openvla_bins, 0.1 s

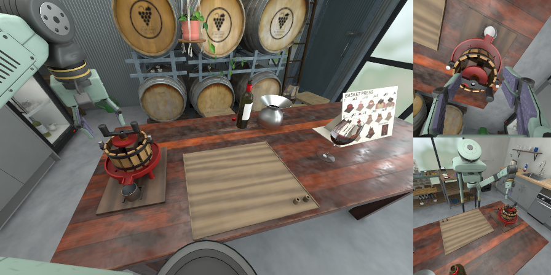R -301 -36 410, -8 67 74, -81 39 -44, 72. Base. Head 0 40. Camera 555, 0 -77 -64

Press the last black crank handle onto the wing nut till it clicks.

138 133 121 132 126 130 191 128 128 128 128 128
